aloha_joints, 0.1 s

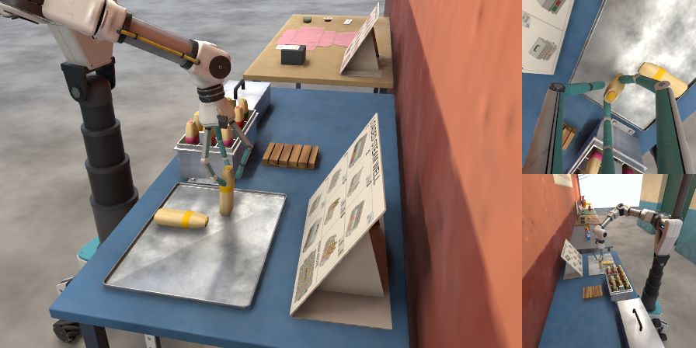R joints 103 37 -126 92 -87 54 39, 570 -143 116, 16 4 -99, -96 -24 -17, 36, tips 0 -16 197, 27 11 199, -26 11 199. Torso joints 435. Base. Camera 1107 -1009 689, -41 77 -49, 89 46 -1
[1.795, 0.641, -2.198, 1.608, -1.523, 0.941, 0.687, 0.20, 0.000, -0.016, 0.197, 0.027, 0.011, 0.199, -0.026, 0.011, 0.199, 0.435, 0.000, 0.000, 0.000]

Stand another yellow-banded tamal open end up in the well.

[1.858, 0.654, -2.173, 1.655, -1.493, 1.000, 0.700, 0.09, 0.000, -0.011, 0.195, 0.008, 0.005, 0.194, -0.007, 0.004, 0.194, 0.435, 0.000, 0.000, 0.000]
